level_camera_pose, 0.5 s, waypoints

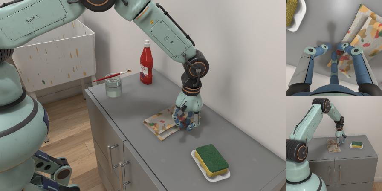R 174 549 584, 2 100 -3, -51 4 86, 17, tips 0 -17 147, 14 8 147, -14 8 146. Camera 1380, 1 58 81, 100 -2 0
R543637396502600497449504586017t500500500i500500500m500500500

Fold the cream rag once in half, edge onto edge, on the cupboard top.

R542633398498600500481499598044t500487500i512507500m489507500
